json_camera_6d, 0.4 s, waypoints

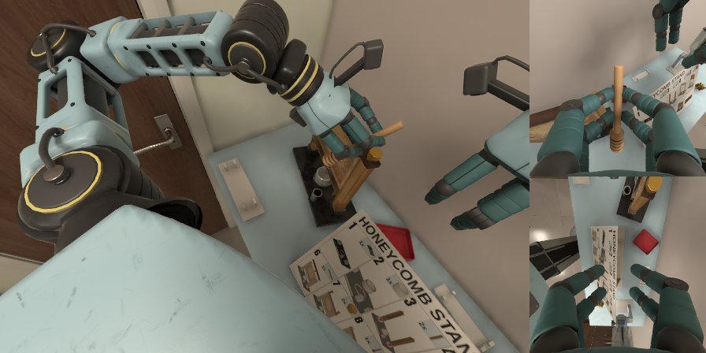R 239 27 254, 0 55 84, 88 -40 26, 33, tips 18 -25 131, 19 25 131, -19 25 131, -19 -25 131. L 164 -59 341, 79 45 43, -17 82 -54, 6, tips 19 12 130, 19 -11 131, -19 -11 130, -19 11 130. Base. Camera 1519, 0 -55 -84
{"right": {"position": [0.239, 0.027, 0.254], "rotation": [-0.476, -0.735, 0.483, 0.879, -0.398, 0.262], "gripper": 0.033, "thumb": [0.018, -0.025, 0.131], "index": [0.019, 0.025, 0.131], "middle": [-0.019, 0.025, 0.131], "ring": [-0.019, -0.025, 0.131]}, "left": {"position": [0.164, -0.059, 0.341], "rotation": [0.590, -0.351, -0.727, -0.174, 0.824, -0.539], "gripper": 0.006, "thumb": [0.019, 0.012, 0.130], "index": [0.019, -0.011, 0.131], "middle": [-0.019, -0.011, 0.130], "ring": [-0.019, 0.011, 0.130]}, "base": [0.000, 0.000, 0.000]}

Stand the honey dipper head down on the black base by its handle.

{"right": {"position": [0.240, 0.028, 0.254], "rotation": [-0.476, -0.736, 0.482, 0.879, -0.397, 0.262], "gripper": 0.033, "thumb": [0.018, -0.024, 0.131], "index": [0.019, 0.025, 0.131], "middle": [-0.019, 0.024, 0.131], "ring": [-0.019, -0.024, 0.131]}, "left": {"position": [0.164, -0.059, 0.341], "rotation": [0.592, -0.350, -0.726, -0.174, 0.824, -0.539], "gripper": 0.000, "thumb": [0.019, 0.001, 0.126], "index": [0.019, 0.007, 0.122], "middle": [-0.019, 0.005, 0.122], "ring": [-0.019, -0.007, 0.122]}, "base": [-0.012, 0.009, 0.117]}
